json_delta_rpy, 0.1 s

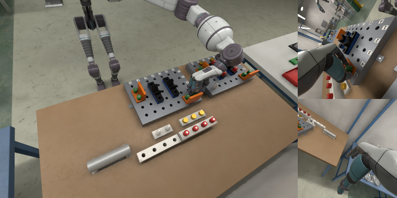R 542 -404 316, 0 0 -100, 100 0 0, 119, tips 21 -14 152, 30 130 154, 6 130 155. L 897 413 74, 36 -15 -92, 26 96 -6, 14, tips 21 -35 153, 23 -82 155, 9 -56 79. Base. Camera 1169 -41 674, -45 27 -85, 38 92 9

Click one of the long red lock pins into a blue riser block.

{"left": {"position": {"x": 0.7, "y": -0.5, "z": 2.9}, "middle": {"middle_x": 0.0, "middle_y": 1.0, "middle_z": 3.2}}}
